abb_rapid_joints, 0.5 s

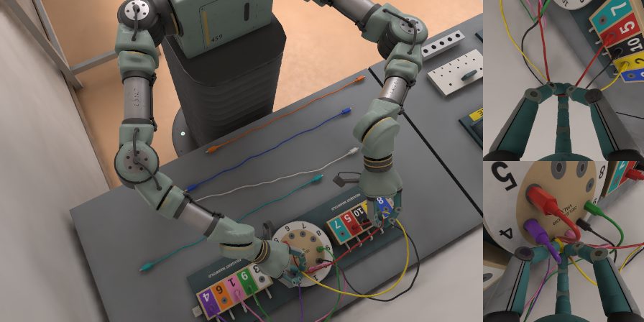R joints 85 30 -101 63 114 -34 -8, 747 -139 901, 55 49 -68, 52 43 73, 7, tips 0 -15 147, 8 5 143, -10 4 143. L joints 91 22 -85 79 75 -75 74, 741 76 1031, 71 -14 -69, -67 14 -72, 0, tips 0 5 147, 5 -3 146, -5 -3 147. Torso joints 343. Base. Camera 716 -299 1868, -30 17 -94, 48 88 0
T_ROB_R: MoveAbsJ [85.0,30.4,-101.3,63.3,114.0,-33.7,-7.5], vmax, fine, tool0;
T_ROB_R: g_MoveTo 6.9;
T_ROB_R: Set_thumb [0.0,-14.8,146.6];
T_ROB_R: Set_index [7.9,4.7,143.0];
T_ROB_R: Set_middle [-9.5,4.1,143.1];
T_ROB_L: MoveAbsJ [90.6,22.0,-85.2,79.2,74.7,-75.1,73.5], vmax, fine, tool0;
T_ROB_L: g_MoveTo 0.0;
T_ROB_L: Set_thumb [0.0,5.1,146.7];
T_ROB_L: Set_index [5.3,-2.6,145.6];
T_ROB_L: Set_middle [-4.6,-3.2,146.5];
Set_torso [343.4];
Set_base [0.0,0.0,0.0];

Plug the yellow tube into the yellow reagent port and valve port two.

T_ROB_R: MoveAbsJ [85.1,30.5,-101.4,63.5,113.8,-33.6,-7.3], vmax, fine, tool0;
T_ROB_R: g_MoveTo 0.0;
T_ROB_R: Set_thumb [0.0,-14.2,146.3];
T_ROB_R: Set_index [-2.1,3.2,137.7];
T_ROB_R: Set_middle [1.2,3.4,137.9];
T_ROB_L: MoveAbsJ [90.4,24.6,-85.0,81.7,74.8,-75.3,73.4], vmax, fine, tool0;
T_ROB_L: g_MoveTo 53.1;
T_ROB_L: Set_thumb [0.0,-28.9,118.7];
T_ROB_L: Set_index [-31.5,18.3,106.0];
T_ROB_L: Set_middle [33.7,19.0,103.0];
